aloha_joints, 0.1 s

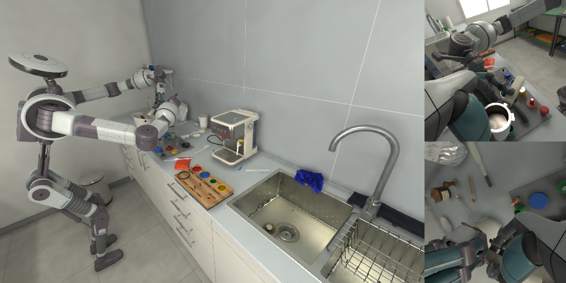R joints 89 39 -62 90 -55 73 -86, 692 20 247, -49 87 9, 21 22 -95, 16, tips 23 42 152, 33 79 155, 8 79 154. L joints 110 27 -72 69 116 -97 -45, 753 67 276, -26 14 -95, 15 98 10, 85, tips 21 -6 153, 33 -111 154, 9 -111 155. Torso joints 484. Base. Camera 117 -1470 696, 54 71 -45, 77 -63 -5
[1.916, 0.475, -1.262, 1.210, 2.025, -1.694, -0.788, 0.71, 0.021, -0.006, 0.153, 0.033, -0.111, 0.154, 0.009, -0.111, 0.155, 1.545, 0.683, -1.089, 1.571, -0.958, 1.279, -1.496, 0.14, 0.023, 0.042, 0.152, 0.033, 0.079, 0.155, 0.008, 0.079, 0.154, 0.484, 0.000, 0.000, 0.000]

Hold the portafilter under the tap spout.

[1.916, 0.476, -1.262, 1.211, 2.025, -1.694, -0.788, 0.71, 0.021, -0.005, 0.153, 0.033, -0.111, 0.155, 0.009, -0.111, 0.155, 1.545, 0.683, -1.088, 1.573, -0.958, 1.276, -1.498, 0.02, 0.028, 0.082, 0.133, 0.030, 0.052, 0.145, 0.008, 0.059, 0.145, 0.484, 0.000, 0.000, 0.000]
